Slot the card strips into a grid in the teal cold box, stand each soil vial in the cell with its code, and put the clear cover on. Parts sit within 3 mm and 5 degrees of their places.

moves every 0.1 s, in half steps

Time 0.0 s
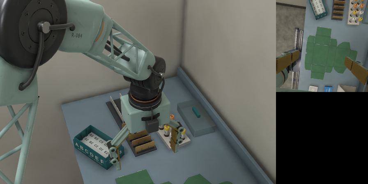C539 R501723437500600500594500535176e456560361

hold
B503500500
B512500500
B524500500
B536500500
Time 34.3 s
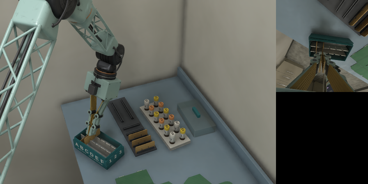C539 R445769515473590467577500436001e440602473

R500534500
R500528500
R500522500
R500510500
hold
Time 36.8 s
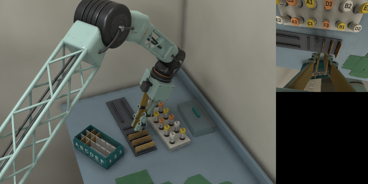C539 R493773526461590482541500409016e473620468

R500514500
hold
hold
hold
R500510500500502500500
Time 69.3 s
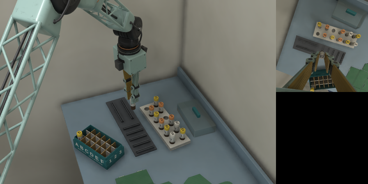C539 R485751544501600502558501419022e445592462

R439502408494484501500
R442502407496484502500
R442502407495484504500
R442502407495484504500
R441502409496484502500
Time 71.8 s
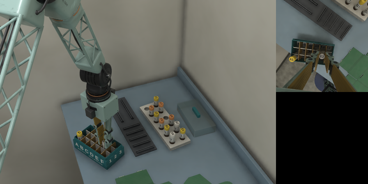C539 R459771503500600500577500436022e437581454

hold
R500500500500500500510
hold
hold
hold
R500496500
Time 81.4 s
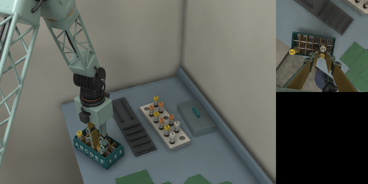C539 R454772497500600500577500436032e435579453

R502476501
R508454503500496500500
R538454516500482500500
R572472531500466500500
R595492543500456500500
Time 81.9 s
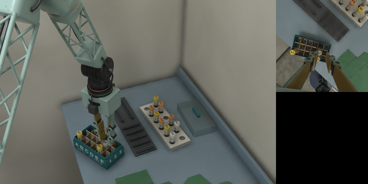C539 R464763501500600500586500449032e436576448

R601498545500452500500
R606504546500450500500
R606508546501450498500
R606506546502452497500
R604506547502452497500
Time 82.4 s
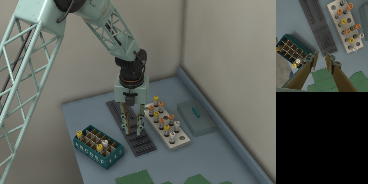C539 R490764513498600499600502491032e451586451

R604506547502452497500
R603508546502452497500
R603506546504452495500
R600508544504454495500
R585514536504460495500
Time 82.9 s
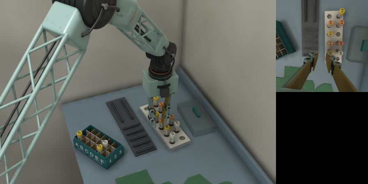C539 R516765525498600499594502534032e466598456

R566522529502468497500
R538526516502482497500
R514524508
R502514501
hold
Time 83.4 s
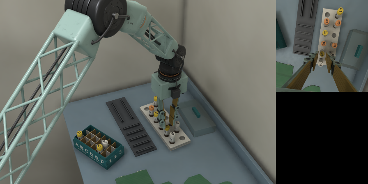C539 R524770528499600500590501544032e472606458

hold
R497500500501500498500
hold
hold
hold
hold
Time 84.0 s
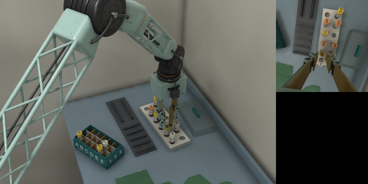C539 R523770528500600500590500544032e471605458

R500516500
R502532501
R502534501
R500522500
R498510499
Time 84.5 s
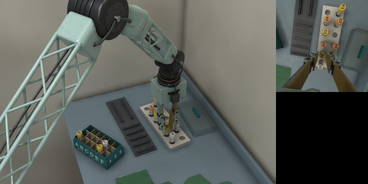C539 R523776528500600500590500544032e473609460

hold
hold
hold
hold
R500500500500500500487
hold
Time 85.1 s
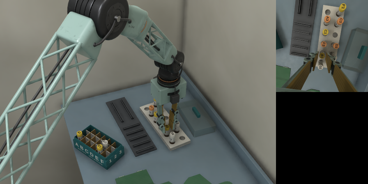C539 R523776528500600500590500544031e473609460

hold
hold
R500496500
R500474500500500500496
R500446500
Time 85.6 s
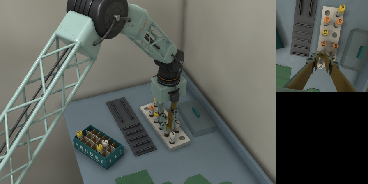C539 R523773528500600500590500544022e472608460

R500414500
R496400499
R470404493497496500500
R440424488497490500500
R410460483497486500500
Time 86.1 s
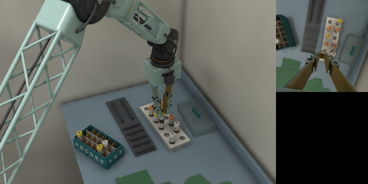C539 R515751526501600501588499548022e463593452

R394486482499486502500
R387502478499484502500
R385502477498484503500
R385502477498484503500
R387504478496484505500
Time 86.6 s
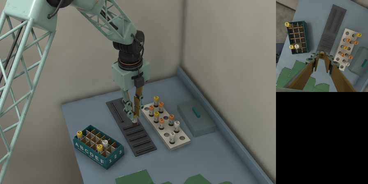C539 R486751520502600501580498560022e446581449

R385502477498484503500
R387502478498484503500
R385502477499484504500
R387502478499484504500
R387500478499484504500
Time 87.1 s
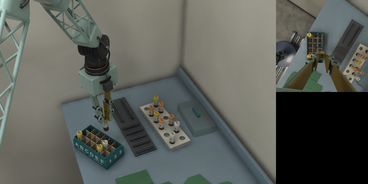C539 R457751515502600501571498571022e430574447

R390502481498484503500
R406506483496488505500
R423510486496490505500
R456516492499494504500
R480518497
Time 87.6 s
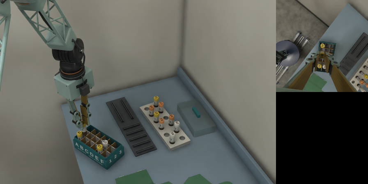C539 R437753511501600500564499577022e418571447

R496514499
R500506500
hold
hold
hold
hold
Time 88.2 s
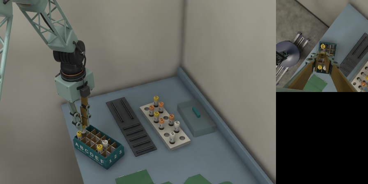C539 R437754511500600500564500577022e419571448

R500518500
R500536500
R502550501
R501552498
R500552500
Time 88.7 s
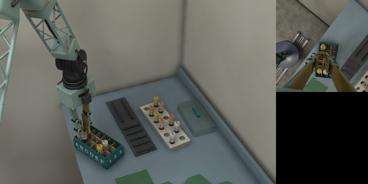C539 R437765511500600500564500577022e421577454

R498548499
R498534499
R500522500
hold
hold
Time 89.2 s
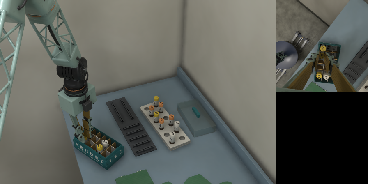C539 R437771511500600500564500577022e422582460

hold
hold
R500500500500498500510
hold
R500500500500500500500
hold
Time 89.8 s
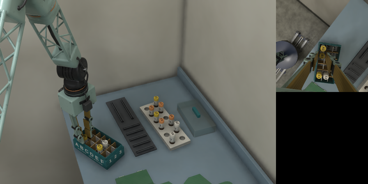C539 R437772511500600500564500577032e422582460

R500488500
R502464501
R519452511500504500500
R549460534500508500500
R575480553499512502500
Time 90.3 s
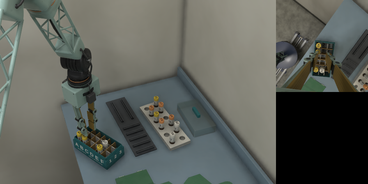C539 R444763515500600501567499575032e423578455

R586496561499514502500
R591504562500516500500
R592506563501516498500
R591504565502516497500
R591506565502516497500
